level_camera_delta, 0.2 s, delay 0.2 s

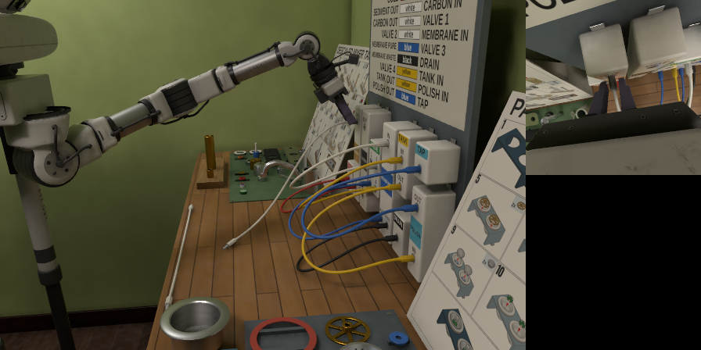R 222 235 1171, 50 86 4, 7 0 -100, 20. Base. Camera 505, -1 31 95, 100 4 0

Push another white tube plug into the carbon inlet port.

R471490495500503501500 B500500500
